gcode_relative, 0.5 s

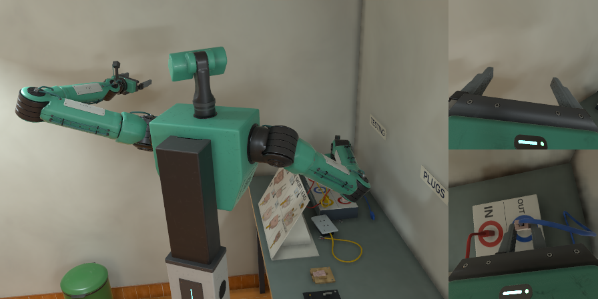R 771 -307 111, 52 25 -82, 43 -90 0, 27. L 421 499 636, 100 -3 -7, -5 -97 -22, 110. Base. Camera -1217 -631 1165, 83 37 -42, 38 -92 -7

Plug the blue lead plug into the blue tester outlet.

T1 G91 G1 X-0.8 Y0.8 Z-3.6 A0.0 B0.0 C0.0 S0.0
